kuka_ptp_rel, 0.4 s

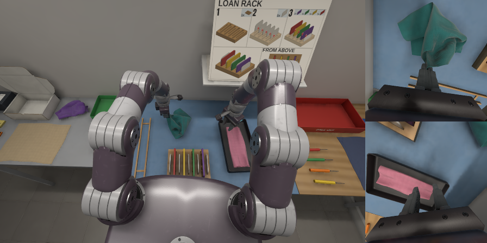R joints 2 46 12 97 1 24 48, 476 -199 943, 1 0 -100, 77 64 1, 34. L joints -5 49 32 62 -1 33 107, 542 145 906, 5 0 -100, -98 -19 -5, 2. Torso joints 814. Base. Head 5 57. Camera 14 5 1676, 54 4 -84, 8 -100 0

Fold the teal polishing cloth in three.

L: PTP_REL {A1 3.31, A2 -1.33, A3 -0.48, A4 0.23, A5 0.38, A6 0.18, A7 -2.69}
L: GRIP(0.0)
